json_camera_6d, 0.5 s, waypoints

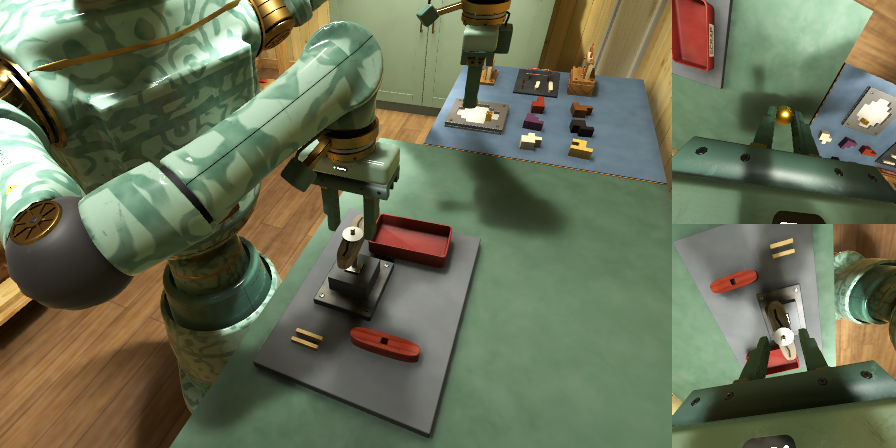R 21 1 543, 7 74 67, -91 -23 34, 41. L 231 -220 697, 7 74 67, 29 -65 70, 23. Base. Camera 1368, -6 -74 -67
{"right": {"position": [0.021, 0.001, 0.543], "rotation": [-0.407, 0.637, -0.655, -0.911, -0.232, 0.341], "gripper": 0.041}, "left": {"position": [0.231, -0.220, 0.697], "rotation": [-0.955, -0.145, 0.260, 0.290, -0.655, 0.698], "gripper": 0.023}, "base": [0.000, 0.000, 0.000]}

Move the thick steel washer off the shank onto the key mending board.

{"right": {"position": [0.022, 0.006, 0.548], "rotation": [-0.407, 0.637, -0.655, -0.911, -0.231, 0.342], "gripper": 0.041}, "left": {"position": [0.231, -0.220, 0.697], "rotation": [-0.955, -0.144, 0.260, 0.289, -0.655, 0.698], "gripper": 0.000}, "base": [0.000, 0.000, 0.000]}
